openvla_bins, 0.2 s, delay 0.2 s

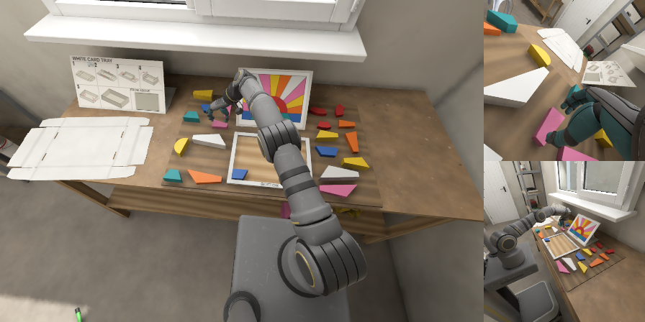R -95 -175 840, 0 51 86, -99 -13 7, 46, tips 13 10 105, 18 69 105, 3 68 105. Base. Camera 692, 0 -51 -86

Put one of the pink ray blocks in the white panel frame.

128 128 128 128 128 128 246 128 122 128 128 134 128 128 134 128 128 128 128
